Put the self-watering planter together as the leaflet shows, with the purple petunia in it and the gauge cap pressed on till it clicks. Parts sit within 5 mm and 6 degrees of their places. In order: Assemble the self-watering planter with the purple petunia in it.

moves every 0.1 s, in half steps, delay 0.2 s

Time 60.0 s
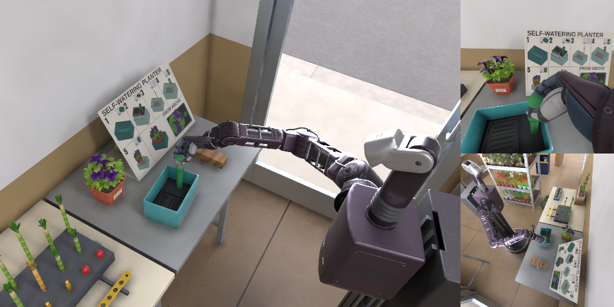C544 R484725475452579461434498575022t513521605i518555605m503556605r490550603l477551592e587702479

R501506498t501518495i499491497m500493497
R501510498t501519494i499490497
R501512498
R501514496
R501516498t499518495m501493498
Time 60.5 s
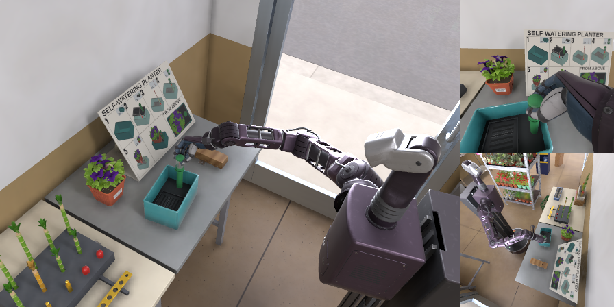C544 R484725475452578461434498575021t514522604i517554605m503556605r490550603l477551592e588702479

R501516498
R501516498
hold
hold
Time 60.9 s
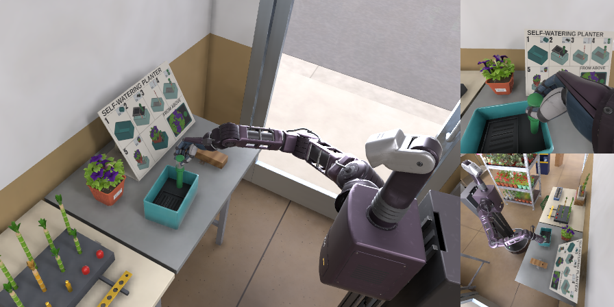C544 R484726475452578461434497575020t515523604i517555605m504556605r490550603l477551592e588702479

R499508498
R499504498t497517494e499492504
R499500498
R501496498
R501494498
